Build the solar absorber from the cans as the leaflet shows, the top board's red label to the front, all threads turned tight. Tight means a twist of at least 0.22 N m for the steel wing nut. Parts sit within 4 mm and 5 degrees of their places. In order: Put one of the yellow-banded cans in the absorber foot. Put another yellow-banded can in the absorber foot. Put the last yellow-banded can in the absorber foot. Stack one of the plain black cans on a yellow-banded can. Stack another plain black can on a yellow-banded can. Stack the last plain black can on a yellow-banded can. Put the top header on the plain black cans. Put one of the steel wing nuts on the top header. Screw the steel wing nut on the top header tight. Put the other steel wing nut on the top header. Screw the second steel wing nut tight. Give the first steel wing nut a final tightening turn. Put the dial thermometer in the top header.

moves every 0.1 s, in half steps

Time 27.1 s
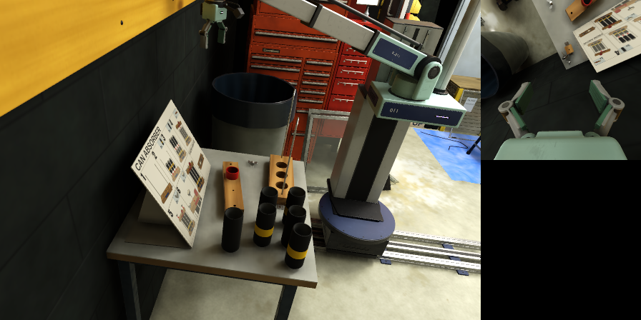C533 R483573539499600500451499413096e507523546

hold
R504502493500502500500
R511502485500506500500
R526506467499512502500
R543510446498520503496
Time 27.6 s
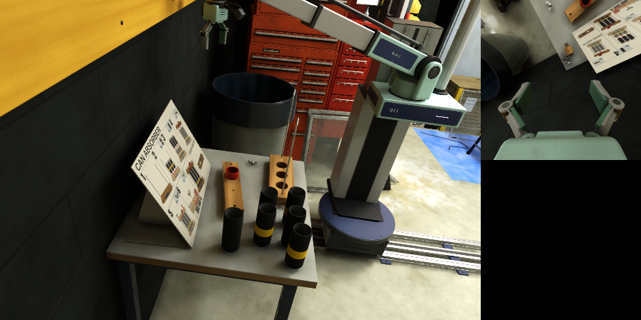C533 R484573538499600500450499414096e508524544

R560514424500528504500
R574516404499536506495
R581518392499540506500
R587520386497542505500
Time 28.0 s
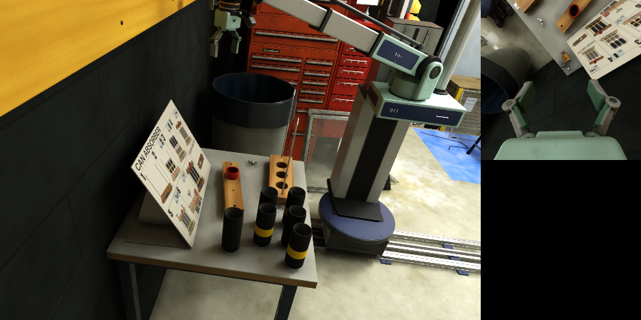C533 R494575526496600499437497423091e521526532

R588520384497542505500
R588520384496542507496
R587520386494542506500
R588520387494542506500
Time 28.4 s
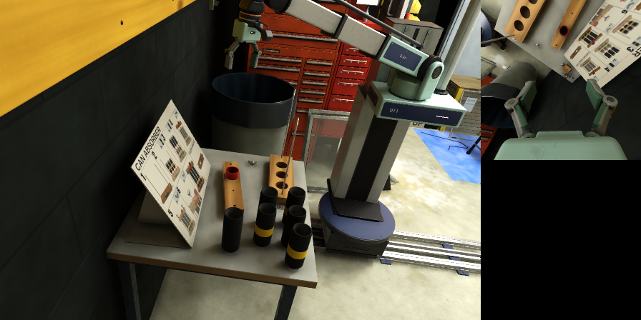C533 R510579505491600499419493442087e536530516

R587520386494542506500
R588520384494542506496
R588520384494542506500
R588520384493542505500
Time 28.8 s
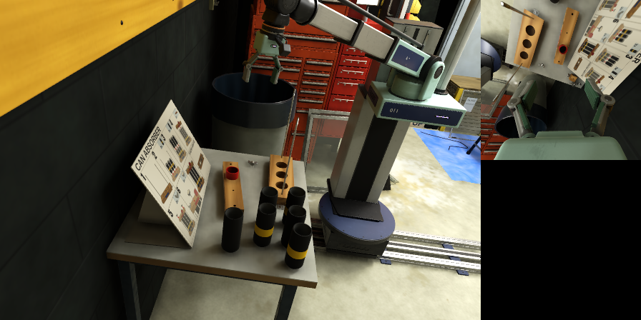C533 R525582486488599499408488464083e551533500

R588520384493542505500
R589520385493542505497
R588520387493542505500
R586524388490540506500
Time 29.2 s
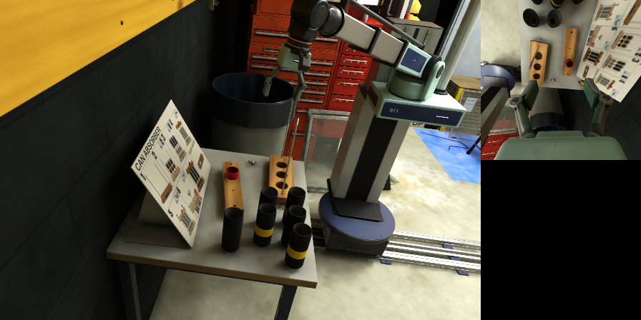C533 R539585468484599498402484487080e566536484

R581534397488542505500
R572546408485542505496
R561566427481544505500
R549584443475546507500
